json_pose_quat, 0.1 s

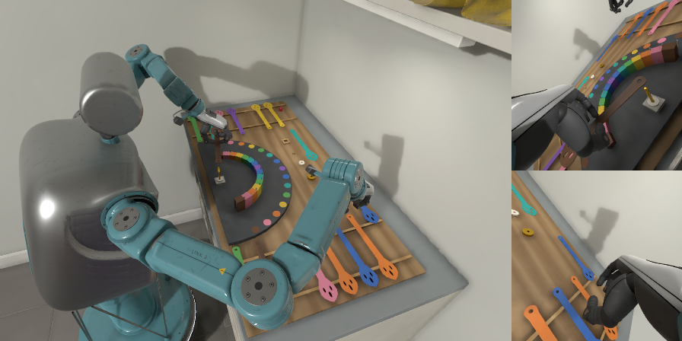R 629 -403 125, 0 1 -100, 100 -1 0, 13, tips 17 27 107, 17 67 108, 6 43 74. L 475 71 110, 1 1 -100, -89 47 0, 6, tips 18 -31 106, 18 -61 108, 6 -43 70. Base. Camera 136 -681 719, 41 62 -67, 84 -55 1
{"right": {"position": [0.629, -0.403, 0.125], "rotation": [0.002, -0.709, -0.705, -0.002], "gripper": 0.013, "thumb": [0.017, 0.027, 0.107], "index": [0.017, 0.067, 0.108], "middle": [0.006, 0.043, 0.074]}, "left": {"position": [0.475, 0.071, 0.110], "rotation": [0.005, -0.517, 0.856, 0.003], "gripper": 0.006, "thumb": [0.018, -0.031, 0.106], "index": [0.018, -0.061, 0.108], "middle": [0.006, -0.043, 0.070]}, "base": [0.000, 0.000, 0.000]}

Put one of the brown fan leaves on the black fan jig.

{"right": {"position": [0.629, -0.403, 0.124]}, "left": {"position": [0.476, 0.070, 0.102], "rotation": [0.012, -0.506, 0.863, 0.007], "gripper": 0.004, "index": [0.019, -0.058, 0.107], "middle": [0.006, -0.043, 0.071]}}
